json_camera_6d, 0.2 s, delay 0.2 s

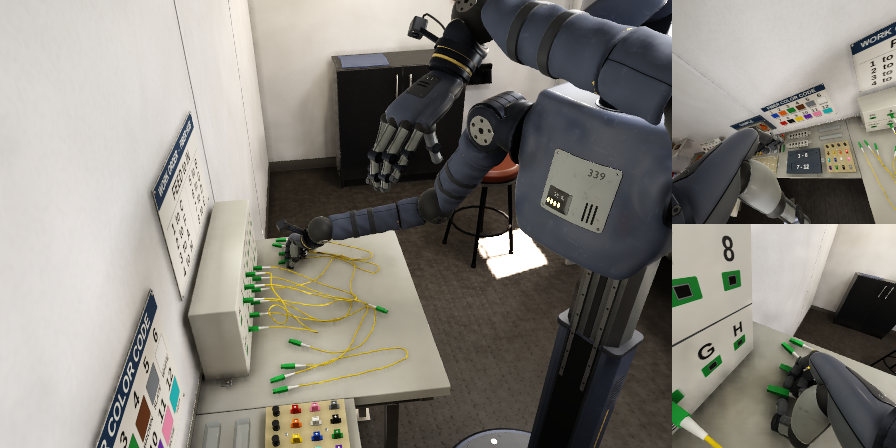R -149 120 1500, -39 82 42, -18 -51 84, 6, tips 18 32 106, 18 62 107, 7 43 74, -10 40 66, -21 39 60. L 103 -83 723, 5 85 53, 84 -32 44, 96, tips 15 12 123, 21 -106 124, 4 -106 125, -13 -107 122, -28 -104 102. Base. Camera 1787, -5 -85 -53
{"right": {"position": [-0.149, 0.120, 1.500], "rotation": [-0.903, -0.250, -0.350, -0.183, -0.513, 0.839], "gripper": 0.006, "thumb": [0.018, 0.032, 0.106], "index": [0.018, 0.062, 0.107], "middle": [0.007, 0.043, 0.074], "ring": [-0.010, 0.040, 0.066], "little": [-0.021, 0.039, 0.060]}, "left": {"position": [0.103, -0.083, 0.723], "rotation": [-0.541, -0.424, 0.726, 0.839, -0.321, 0.439], "gripper": 0.096, "thumb": [0.015, 0.012, 0.123], "index": [0.021, -0.106, 0.124], "middle": [0.004, -0.106, 0.125], "ring": [-0.013, -0.107, 0.122], "little": [-0.028, -0.104, 0.102]}, "base": [0.000, 0.000, 0.000]}

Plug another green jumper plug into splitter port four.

{"right": {"position": [-0.149, 0.119, 1.502], "rotation": [-0.903, -0.249, -0.350, -0.184, -0.512, 0.839], "gripper": 0.001, "thumb": [0.018, 0.036, 0.106], "index": [0.018, 0.058, 0.107], "middle": [0.007, 0.044, 0.074], "ring": [-0.010, 0.040, 0.066], "little": [-0.021, 0.039, 0.060]}, "left": {"position": [0.103, -0.084, 0.723], "rotation": [-0.541, -0.424, 0.726, 0.839, -0.321, 0.439], "gripper": 0.096, "thumb": [0.015, 0.012, 0.123], "index": [0.021, -0.106, 0.124], "middle": [0.004, -0.106, 0.125], "ring": [-0.013, -0.107, 0.122], "little": [-0.028, -0.104, 0.102]}, "base": [0.000, 0.000, 0.000]}
